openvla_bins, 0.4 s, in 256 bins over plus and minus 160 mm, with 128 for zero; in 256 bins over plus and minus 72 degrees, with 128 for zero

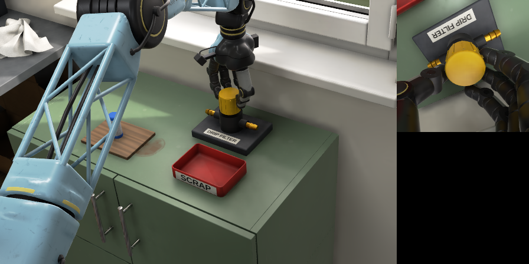R 92 -95 1605, 6 77 64, -43 -56 71, 40, tips 0 -30 175, 30 31 179, 0 33 178, -30 14 174. Camera 1815, -9 -79 -60

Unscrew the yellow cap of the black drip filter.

122 124 132 122 72 86 42 128 128 128 128 128 128 128 128 128 128 128 128
